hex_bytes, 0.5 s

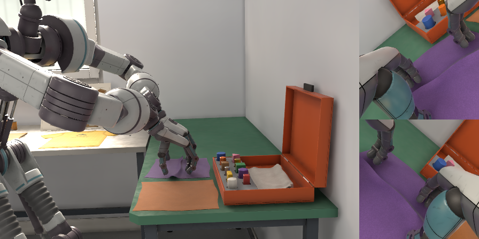R -27 436 1374, 0 100 -1, 98 0 19, 64, tips 22 16 153, 30 100 154, 6 100 155. L -25 436 1545, 1 100 0, -99 1 16, 64, tips 21 -16 153, 30 -101 154, 6 -100 154. Camera 461, -1 18 98, 100 4 0

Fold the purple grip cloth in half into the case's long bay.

800800800800800800AE880B8C07FB80074B8018067488087F57B5800800800800B327FF72E8008008BC8018008B6801
